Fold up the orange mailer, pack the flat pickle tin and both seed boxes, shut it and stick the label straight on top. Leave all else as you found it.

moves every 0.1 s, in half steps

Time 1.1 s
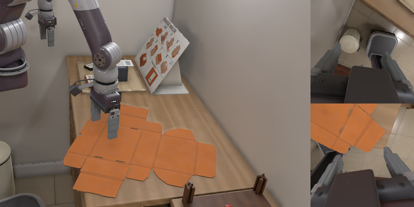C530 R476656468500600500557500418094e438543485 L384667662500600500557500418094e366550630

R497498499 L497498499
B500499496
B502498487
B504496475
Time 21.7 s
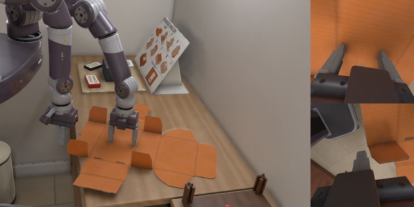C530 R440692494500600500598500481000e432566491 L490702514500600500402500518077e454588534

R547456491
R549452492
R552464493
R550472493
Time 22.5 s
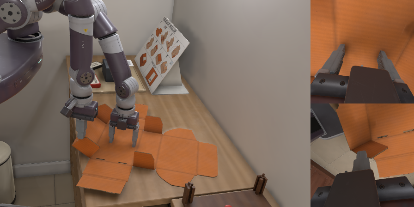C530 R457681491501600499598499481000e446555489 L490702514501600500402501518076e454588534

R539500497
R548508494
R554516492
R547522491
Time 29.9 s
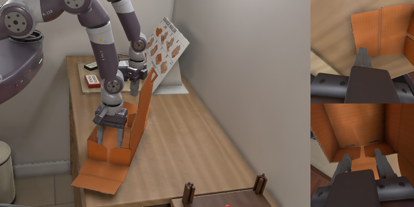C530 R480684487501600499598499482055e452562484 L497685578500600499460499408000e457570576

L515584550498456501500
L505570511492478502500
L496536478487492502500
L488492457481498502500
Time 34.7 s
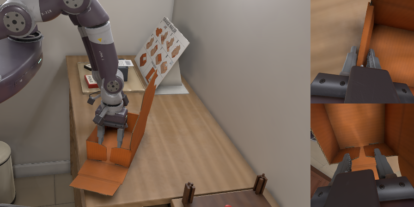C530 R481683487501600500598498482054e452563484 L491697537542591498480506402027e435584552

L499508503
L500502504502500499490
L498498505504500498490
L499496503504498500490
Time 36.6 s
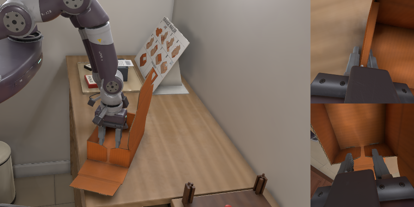C530 R480684487501600500598499482044e452563484 L491699538541591497480506402017e436587552

L499516498504500498490
L499516498
L499518498
hold
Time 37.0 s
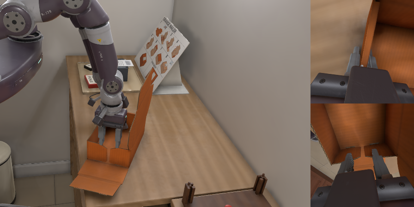C530 R480684487501600500598499482044e452563484 L491699538541591496480505402015e436587552

hold
hold
R498494496501504502504
R495474489501512502500
R488470466502542499497
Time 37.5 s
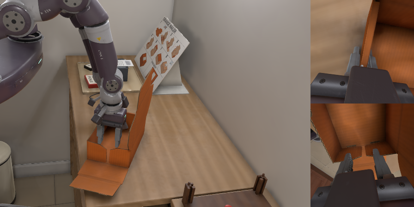C530 R479681486501600500598499478048e451561483 L491699538541591496480505402015e435587553

R476478441502576499479
R472490425500592500500
R473498417501596502485
R477510407501598502500
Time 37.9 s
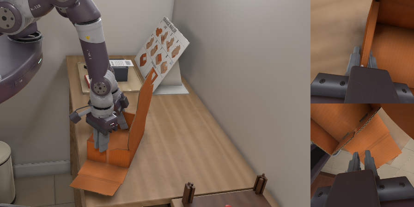C530 R474679471501600501565500424012e448556472 L491699538541591496480505402015e435587553

R482520393498598501488
R485530383498594501500
R487540382500588500500
R490566407503570501500
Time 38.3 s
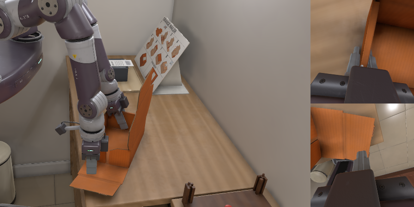C530 R470685447501600501499501400000e448562454 L491700538541591496480505402015e435587553

R496584442504546500500
R501572484508522498500
R507544519512506497500 L501518502507498497500
R510498539517500494500
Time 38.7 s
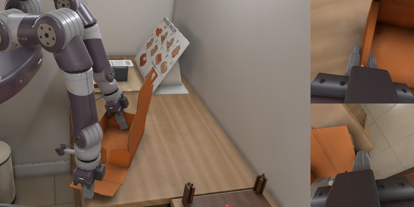C530 R470699442502600508478508403000e451575446 L491700538541591496480505402015e435587553

R514458551522500494500
R516436570530500494500
R519430584534500492527
R525436584531500491500
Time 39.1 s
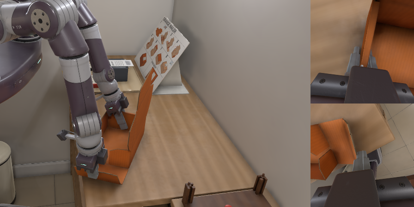C530 R472687454507596526479527406000e447566448 L491700538541591496480504402015e435587553

R521442576526500494540
R519460566514500497532
R518478560502500499540
R520496568
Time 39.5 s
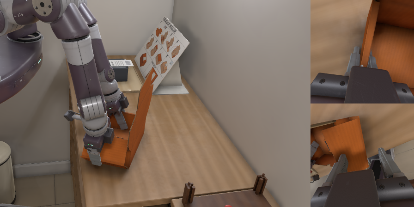C530 R476677469509593536479537409079e446560456 L491700538541591496480505402015e435587553

R520510579497500499500
R520524577496502491500e523514560
R517534567493506481490e518518556
R512530548491510473500
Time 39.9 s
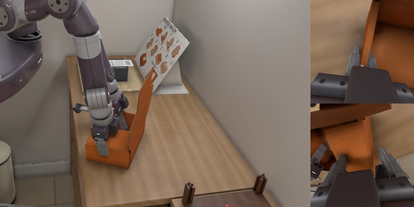C530 R480682486516593533480536409069e450562469 L491700538541591496480505402015e435587553

R505520529491512469500
R500510513491510473500
hold
hold
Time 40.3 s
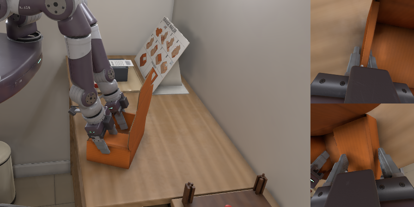C530 R480684490534590526479534408070e445565475 L491700538541591496480505402015e436587552

R502502499
hold
hold
hold
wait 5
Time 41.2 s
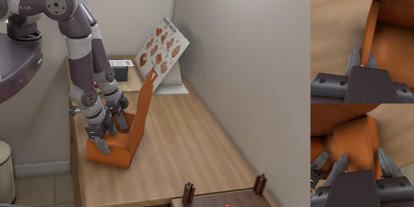C530 R480684490534590526479535408070e445565475 L491700537541591496480505402015e435587553

R500502500500500500483
R500504500
R504506503492500497500 L501516502
R503512507478502495500
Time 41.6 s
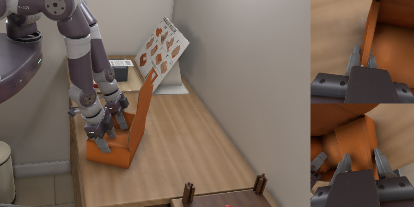C530 R480685489536591521479530407054e444565475 L491700538541591496480504402015e436587553

R504516509468502493500
R503518510465502492500
R503524510471502494500e373574532
R499528507471504494500e436554533
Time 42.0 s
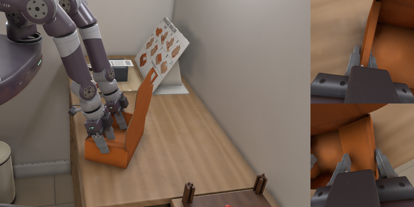C530 R478688491534594507480514403057e430571483 L490700538540592495477504403015e436587553

R511540495467504487500e482552536
R521554488469504482500e499562530
R532546483479502479490
R524532482493500486486
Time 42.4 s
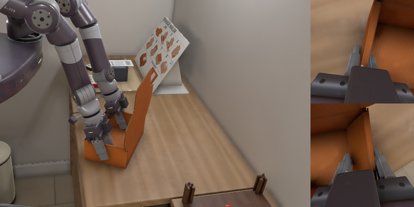C530 R480696488539591491478499402043e429579487 L490700538540592496479505402015e436586553

R506518481498500496473
R501508484496500500500
R502504486495498503490
R502500481493500503490
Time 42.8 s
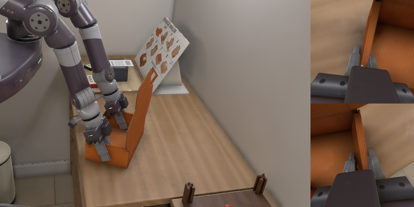C530 R480696486540591491478500402026e429581486 L490700538540591496479505402015e436587552

R499500480490500503490
R500502487492500502490
R501504493494500501490
R502504495494500501491
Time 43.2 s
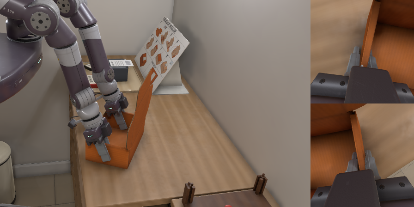C530 R480696484539591489478498402016e430580485 L490700538540591496480505402015e436587552

R500504496494500501492
R501504497494500501492
R501504497496500502493
R502504499496500502493
